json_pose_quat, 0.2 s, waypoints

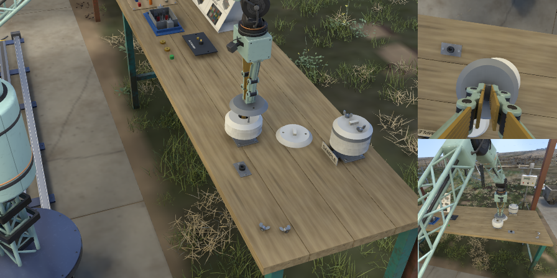R 528 -738 196, 0 -1 -100, 62 79 -1, 11. Base. Camera -789 -1374 1201, 66 40 -63, 52 -85 1
{"arm": {"position": [0.528, -0.738, 0.196], "rotation": [0.001, 0.327, 0.945, -0.005], "gripper": 0.011}, "base": [0.000, 0.000, 0.000]}

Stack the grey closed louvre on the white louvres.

{"arm": {"position": [0.539, -0.720, 0.191], "rotation": [0.001, 0.329, 0.944, 0.002], "gripper": 0.000}}
